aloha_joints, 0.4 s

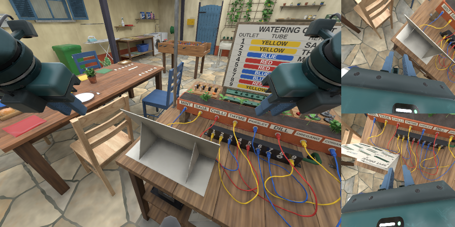R joints 143 62 -104 133 102 -88 69, 366 -220 413, 50 0 -86, 1 -100 1, 25. L joints 134 63 -95 133 -80 92 -110, 371 221 412, 50 0 -87, 0 -100 0, 25. Torso joints 486. Base. Head 0 35. Camera 117 0 581, 82 0 -58, 0 -100 0
[2.338, 1.091, -1.651, 2.313, -1.397, 1.597, -1.921, 0.23, 2.496, 1.085, -1.810, 2.326, 1.782, -1.534, 1.204, 0.22, 0.486, 0.000, 0.000, 0.000, -0.002, 0.618]

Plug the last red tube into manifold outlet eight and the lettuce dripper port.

[2.338, 1.089, -1.651, 2.313, -1.397, 1.597, -1.919, 0.23, 2.496, 1.087, -1.810, 2.327, 1.782, -1.534, 1.202, 0.22, 0.486, -0.046, -0.056, 0.055, -0.003, 0.617]
